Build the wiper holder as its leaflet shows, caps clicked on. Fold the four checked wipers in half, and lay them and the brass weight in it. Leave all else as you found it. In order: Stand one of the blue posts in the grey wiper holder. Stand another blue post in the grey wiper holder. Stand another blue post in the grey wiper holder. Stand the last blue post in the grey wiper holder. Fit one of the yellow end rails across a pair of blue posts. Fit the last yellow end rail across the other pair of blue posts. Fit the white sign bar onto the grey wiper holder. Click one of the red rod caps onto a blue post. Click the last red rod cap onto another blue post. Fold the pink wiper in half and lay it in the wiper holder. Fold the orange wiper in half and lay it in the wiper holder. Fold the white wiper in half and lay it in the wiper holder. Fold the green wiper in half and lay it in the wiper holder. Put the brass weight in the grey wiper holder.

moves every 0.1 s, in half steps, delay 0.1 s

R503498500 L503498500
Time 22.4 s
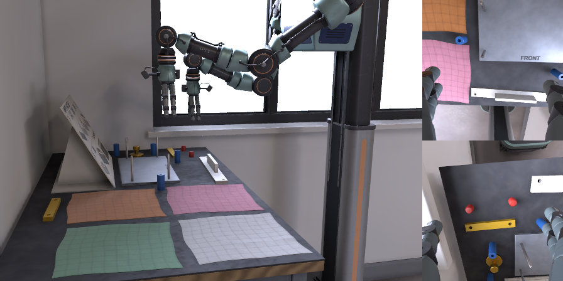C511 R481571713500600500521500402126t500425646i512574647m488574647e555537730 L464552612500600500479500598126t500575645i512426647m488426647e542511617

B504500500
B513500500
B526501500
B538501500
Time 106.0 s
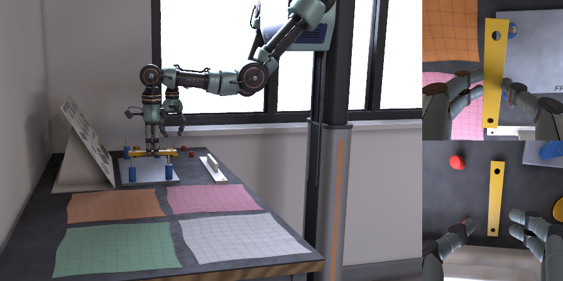C511 R459589713500600500406500465042t500470646i512529646m488529647e537538728 L453582596500600500483500599018t500518645i512483647m488483646e532523608

R501500499499510501500
R503500500500504500500
hold
hold
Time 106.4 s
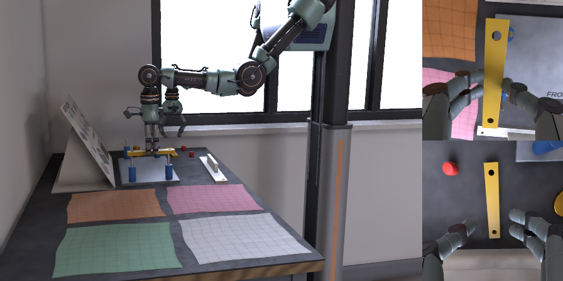C511 R459590712500600500403500474042t500470646i512529646m488529647e537538727 L452582597500600500476500597018t500518646i512483647m488483646e531522609

hold
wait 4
L502498504
L499498510
R501498501 L498498517500498503500
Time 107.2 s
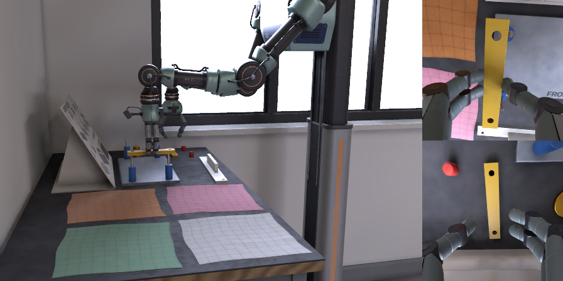C511 R459590712500600500404500474042t500470646i512529646m488529647e537538727 L452582598500600500476500597018t500518646i512483647m488483646e531522609

L497500519
L498500517
L498500514
hold
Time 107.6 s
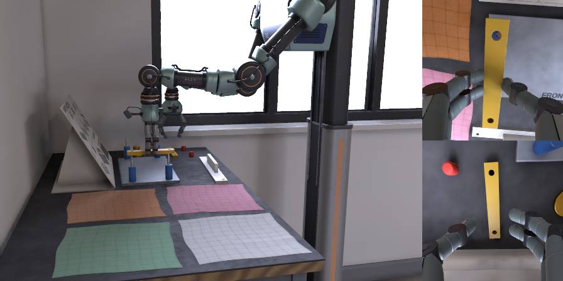C511 R459590712500600500404500474042t500470646i512529646m488529647e537538727 L451582601499600500476500597018t500518646i512483647m488483646e530522611

hold
hold
L503500500
L503504500
L503508500
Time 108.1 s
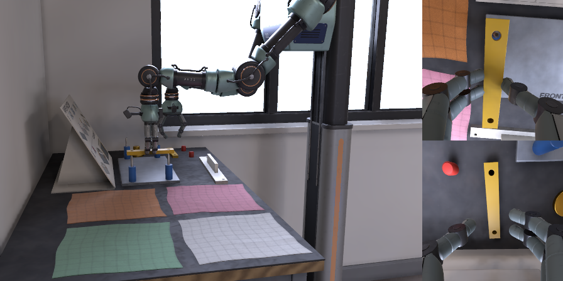C511 R459590712500600500404500474042t500470646i512529646m488529647e537538727 L450582602499600500476500597018t500518646i512483647m488483646e530522611

L503510500
L503510500
L503510500
L503510500
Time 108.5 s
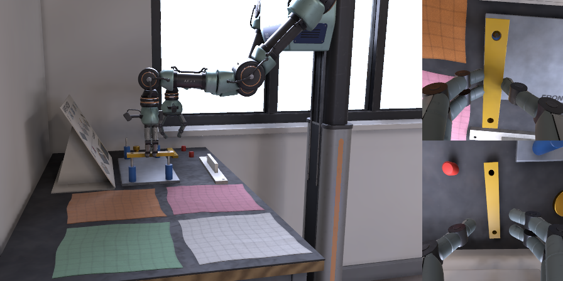C511 R459590712500600500404500474042t500470646i512529646m488529647e537538727 L450585602499600500476500597018t500518646i512483647m488483646e530522611

L503508500
L503508500
L503510500
L501510501
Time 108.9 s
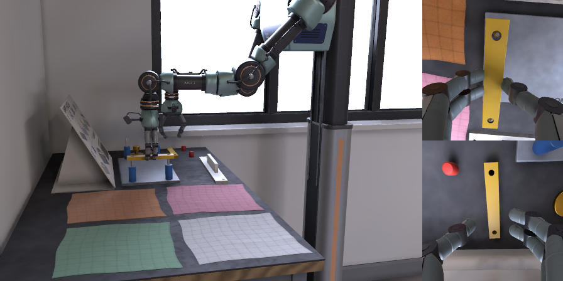C511 R459590712500600500404500474042t500470646i512529646m488529647e537538727 L450587602499600500476500597018t500518646i512483647m488483646e530521611

L501510501
L503508500
L503508500
L501510499
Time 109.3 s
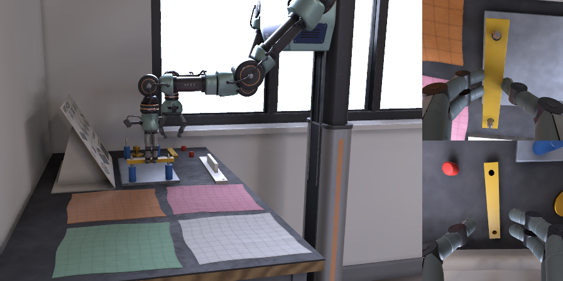C511 R459590712500600500404500474042t500470646i512529646m488529647e537538727 L450590602499600500476500597018t500518646i512483647m488483646e530521611

L503510500
L503508500
L503508500
L503508500
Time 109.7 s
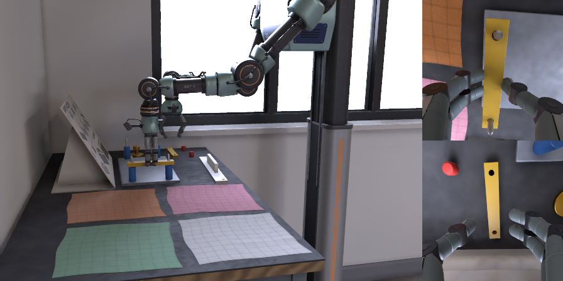C511 R459590712500600500404500474042t500470646i512529646m488529647e537538727 L450592602499600500476500597018t500518646i512483647m488483646e529521610

L503508500
L503498500
hold
hold
